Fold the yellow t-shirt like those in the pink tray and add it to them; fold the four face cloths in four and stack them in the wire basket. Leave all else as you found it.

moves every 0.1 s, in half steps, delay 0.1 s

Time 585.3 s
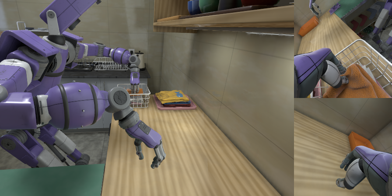C523 R505600360500600500596500471031t515524624i521570625m504571625r488570622e417543328 L480609534498599513486487598004t514468625i522450626m505450626r487453621e413543574

L500516496487500499500
L502512496490500498500
hold
L500502500
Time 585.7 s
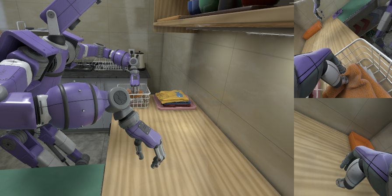C523 R505600360500600500596500471031t515524624i521570625m504571625r488570622e417543328 L480612533499600506486494599004t514468625i522450626m504449627r487453621e412544574

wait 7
Lt506458479i496526486m501515491r500499500
Lt504471488i498513494m500505495r500492501
Lt501494497i499492500m500489499r500482502
Lt501507500i499488499m500485499r500483501
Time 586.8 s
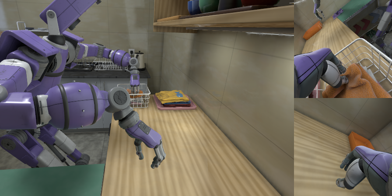C523 R505600360500600500596500471031t515524624i521570625m504571625r488570622e417543328 L480612533499600506486494599005t514467624i522448626m504447626r487448622e412544574

Lt501510500i499484499m500485499r501490499
Lt501511501i500485498m500489499r500493499
Lt500505501i500492500m500496500
Lt500501500i500499500
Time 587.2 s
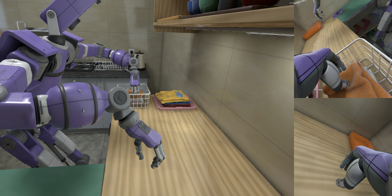C523 R505600360500600500596500471031t515524624i521570625m504571625r488570622e417543328 L480612533499600506486494599031t515476624i521430625m504430625r487433622e412544574

L500500500497500501500i500499501m500500501
L501496498487500499500t500492499i500501500m500501500r500502500
L501494498477500497500t501487498i500503499m500502499
L500492500474500495500t501484496i500506498m500504498
